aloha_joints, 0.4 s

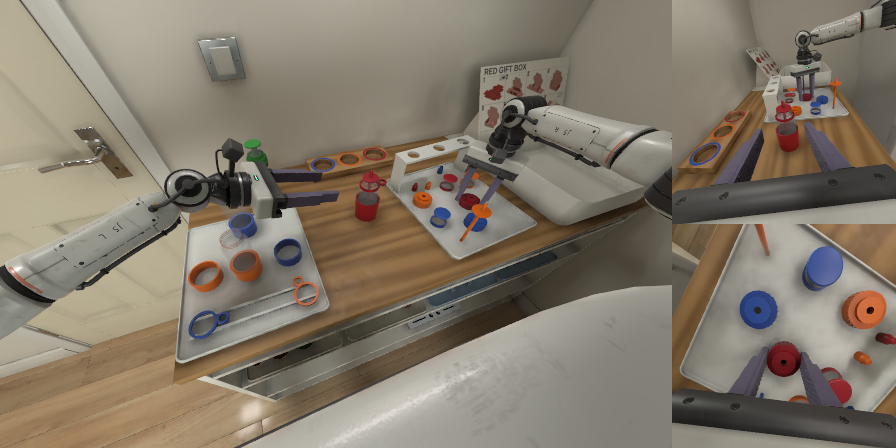R joints 78 68 -85 61 -91 83 -123, 474 -578 879, 0 0 -100, 90 43 0, 52. L joints 68 24 -76 85 -63 31 -50, 530 -139 1017, 14 -94 -31, -99 -14 0, 70. Torso joints 375. Base. Head -20 49. Camera 143 -27 1342, 62 -23 -75, -34 -94 0
[1.183, 0.417, -1.332, 1.487, -1.108, 0.540, -0.879, 0.55, 1.365, 1.186, -1.476, 1.062, -1.591, 1.454, -2.146, 0.41, 0.375, 0.000, 0.000, 0.000, -0.351, 0.849]

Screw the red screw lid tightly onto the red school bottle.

[1.182, 0.417, -1.332, 1.486, -1.107, 0.540, -0.879, 0.55, 1.421, 1.195, -1.457, 1.107, -1.608, 1.527, -2.174, 0.36, 0.375, 0.000, 0.000, 0.000, -0.351, 0.849]
